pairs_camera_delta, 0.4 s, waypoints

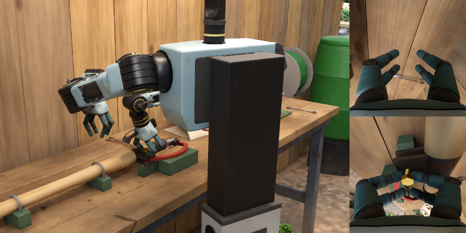R -83 136 1612, 25 84 49, -66 -23 72, 6, tips 19 -11 108, 19 11 108, -19 11 108, -19 -11 108. L -299 63 1731, 2 95 30, -91 -11 39, 34, tips 19 25 131, 19 -25 131, -19 -25 131, -19 25 131. Base. Camera 681, 0 -96 -30

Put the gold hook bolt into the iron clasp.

R: position x=+3 y=+8 z=-24 rotation rx=+0.0 ry=+58.7 rz=+18.1 grip=+1 thumb thumb_x=+0 thumb_y=+0 thumb_z=+1 index index_x=+0 index_y=+1 index_z=+0 middle middle_x=+0 middle_y=+0 middle_z=+0 ring ring_x=+0 ring_y=+0 ring_z=+0 | L: position x=+0 y=+0 z=+0 grip=+1 thumb thumb_x=+0 thumb_y=+0 thumb_z=+0 index index_x=+0 index_y=-1 index_z=+0 middle middle_x=+0 middle_y=+0 middle_z=+0 ring ring_x=+0 ring_y=+0 ring_z=+0 | base forward=+0 left=+0 turn_left=+0.0
